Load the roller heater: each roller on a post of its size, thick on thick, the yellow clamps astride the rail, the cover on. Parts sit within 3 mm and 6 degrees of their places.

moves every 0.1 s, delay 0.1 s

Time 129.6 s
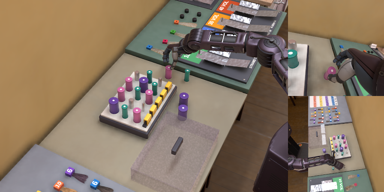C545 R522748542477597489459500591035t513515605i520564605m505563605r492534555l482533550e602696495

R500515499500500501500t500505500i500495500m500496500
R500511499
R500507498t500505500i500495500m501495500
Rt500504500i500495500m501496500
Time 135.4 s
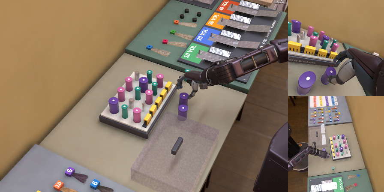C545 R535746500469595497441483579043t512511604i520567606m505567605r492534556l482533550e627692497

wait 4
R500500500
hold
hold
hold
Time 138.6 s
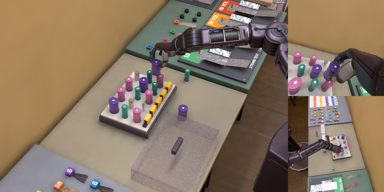C545 R506725518470595497441484579029t512517604i520560605m505560605r492535548l482535544e603681493

R459505523
R470508517
R483511510
R493510504
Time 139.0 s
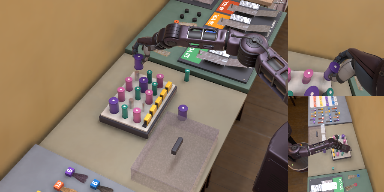C545 R491726526470595496441484579029t512517604i520560605m505560605r492536547l481535543e584687486

hold
hold
hold
R499505498500500499500
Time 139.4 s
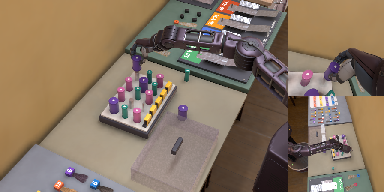C545 R490729527469595497441483579029t512517604i520560605m505560605r492536547l481535543e581690485

R499510498499500498500
R499514498
R500514498
R500518498
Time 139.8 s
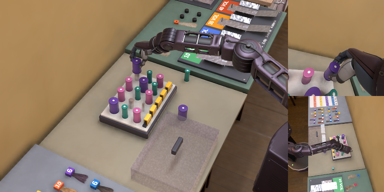C545 R490732526471596496441485579029t512517604i520560605m505560605r492536547l481535543e580692485

R501521499
R500522499
R500520499e497507499
R500512498e499503499
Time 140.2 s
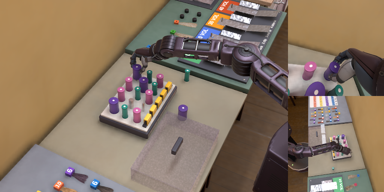C545 R490740526471596496441485579029t512517604i520560605m505560605r492536547l481535543e580696485

hold
hold
R500499499
hold
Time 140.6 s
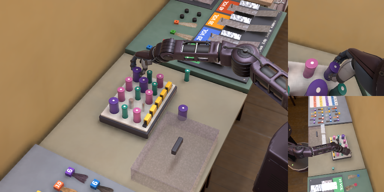C545 R490743526471596496441485579029t512517604i520560605m505560605r492536547l481535543e579696485

hold
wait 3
R501499498
hold
hold
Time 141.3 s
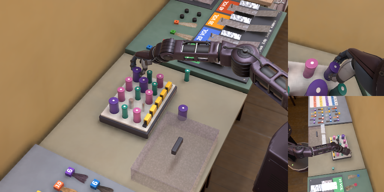C545 R490743526471596496441485579029t512517604i520560605m505560605r492536547l481535543e579696485

hold
Rt501510498i499495499m501495499
R500500498t500504500i500498500m500498500
R500499498t500499500i500501500m500501500
R500497499t500497500i500503500m499503500
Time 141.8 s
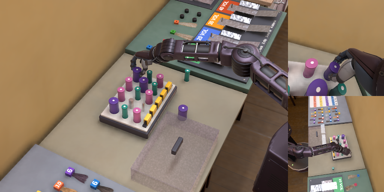C545 R490743526471596496441485579030t512517604i520560606m505560605r492536547l481535543e579696485

R500491499t500496500i500504500m500504500
R501484499
R506479499t500499500i500503500m500503500r500499502l500500501
R514477502499500499500t501502500i500499500m501499500r500498508l501497507
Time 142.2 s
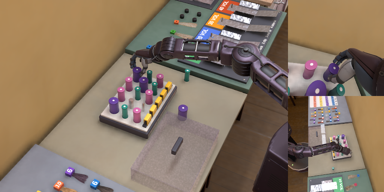C545 R490740526471596496441485579038t512513604i520564606m505564606r492536547l481535543e580695485

R529484505498500498500t501507499i500496499m500496499
R541491508497499498500t501505500m500495500
R551501510497498498500t500504500m500498500
R554506511496498497500t500501500i500499500m500499500e549497517
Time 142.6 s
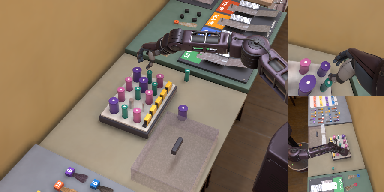C545 R499734528473596494440488579031t513518604i520561605m505561605r492534555l482532549e589691490

R554511510496499497500t500504499i500498500m500498499e547499514
R553513510496499497500t500499500i500501500m500499500e547502510
R553514510496499497500i500500501e545506508
R552515510496498497500t500498501e543507505
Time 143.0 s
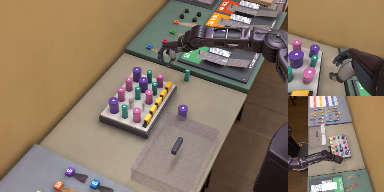C545 R519738532476596489439493579027t513520604i520560605m505560605r492534555l482532550e608690496

R545515508497498497500
R537514507498499498500
R523511504
R513509502499500499500
